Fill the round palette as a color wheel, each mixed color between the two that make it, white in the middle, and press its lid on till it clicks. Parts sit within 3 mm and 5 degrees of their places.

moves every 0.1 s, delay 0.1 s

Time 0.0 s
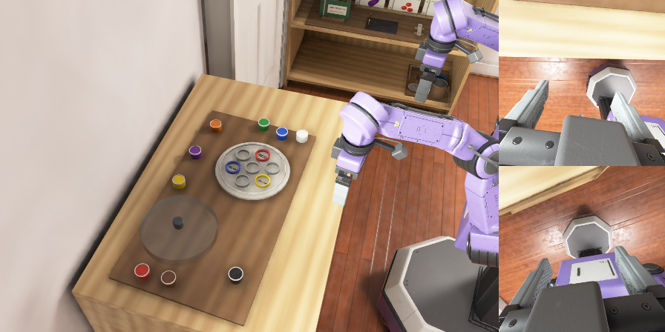C549 R617708499500600500545500589094e686697519 L556716422500600500545500589094e630700431

hold
R500498500 L500498500
R500494500e500494500 L500494500e500494500
R500487500e500487500 L500487500e500487500
R500479500e500478500 L500479500e500479501
R501471500e499474499 L501471500e499473498
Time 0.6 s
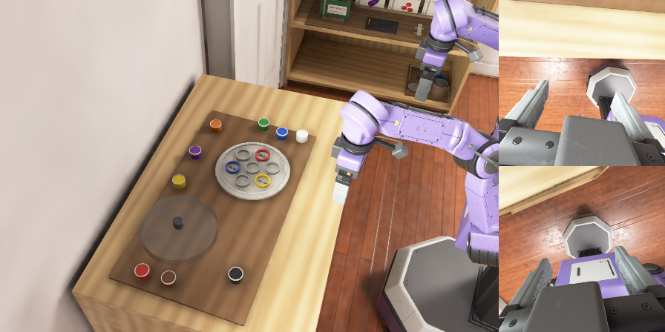C549 R617707499500600500545500589094e686696519 L556715422500600500545500589094e630698431

R500464500e495473498 L501464500e498470494
R500465500e496472498 L500465500e498469495
R500467500e497471499 L500467500e499470497
R500470500e499471500 L500470500e499471499
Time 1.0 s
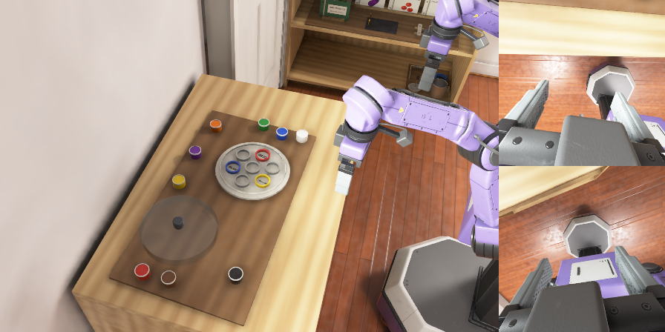C549 R617697499500600500545500589094e685688519 L556705422500600500545500589094e630690430

R500470500e499471500 L500470501e500471499
R500471500e500471500 L500471501e500471501
R500471500e500470500 L500471500e500471501
R500471500e500470500 L500471500e500471501
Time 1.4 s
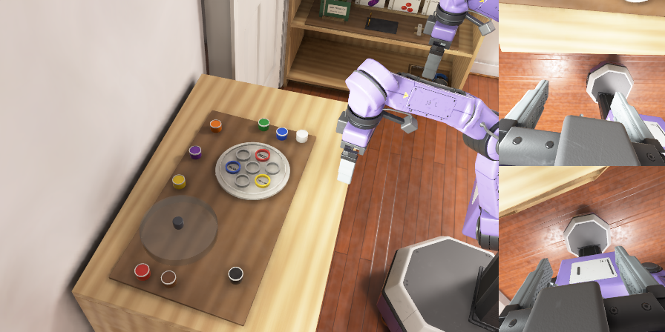C549 R617688499500600500545500589094e685679519 L556696422500600500545500589094e629681430

R500471500e500470500 L500471500e500470500
R500470500e500470500 L500470500e500470499
R500470500e500470500 L500470500e500470500
R500470500e500470500 L500471500e500470501
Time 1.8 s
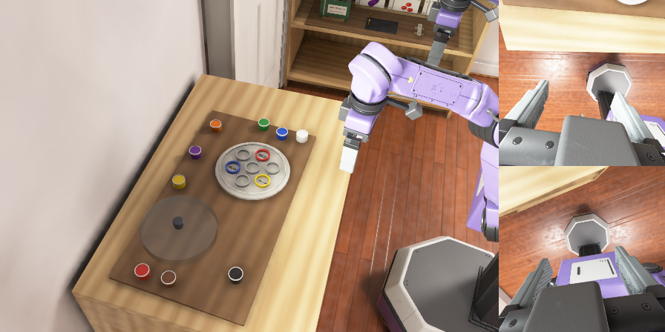C549 R617679499500600500545500589094e685670519 L556687422500600500545500589094e629672430

R500470500e500470500 L500471500e500470501
R500472500e501470501 L500472500e501470502
R500475500e504469502 L500475500e502471505
R500481500e505473502 L500481500e502476506
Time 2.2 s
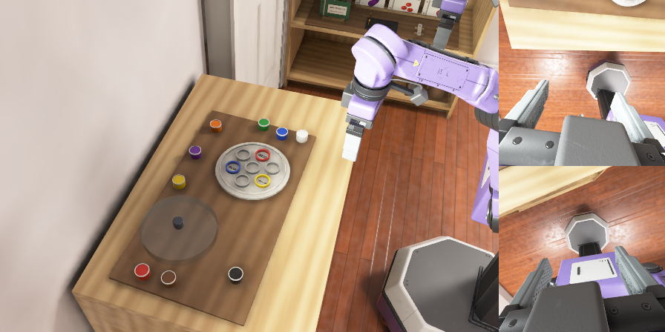C549 R617670499500600500545500589094e685661519 L556678422500600500545500589094e629663430

hold
hold
L500498500
hold
